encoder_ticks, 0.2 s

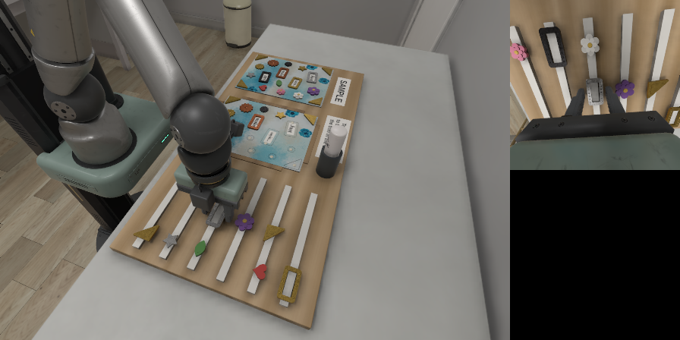R joints -15 16 -36 120 13 48 -119, 437 -118 39, 0 0 -100, 100 0 0, 39. Torso joints 370. Camera 592 -349 503, -21 59 -78, 94 34 1
1874,2233,1635,3410,2199,2591,695,39,370

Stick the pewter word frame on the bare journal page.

1874,2233,1634,3409,2199,2591,695,24,370
